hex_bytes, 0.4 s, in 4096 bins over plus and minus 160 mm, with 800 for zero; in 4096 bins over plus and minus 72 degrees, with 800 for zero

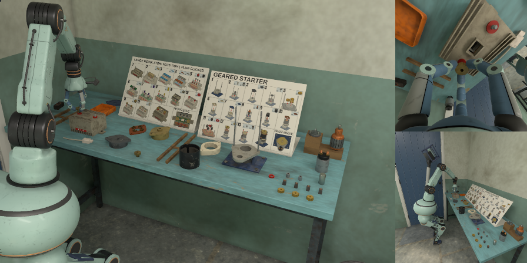R -526 683 1621, 1 100 0, -32 0 -95, 21, tips 0 -17 146, 17 10 146, -16 9 146. Base. Camera 783, 1 44 90, 100 -1 0

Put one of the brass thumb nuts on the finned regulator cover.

800800809800800800F5B8008068048047FF7FF7F37F480A800800800
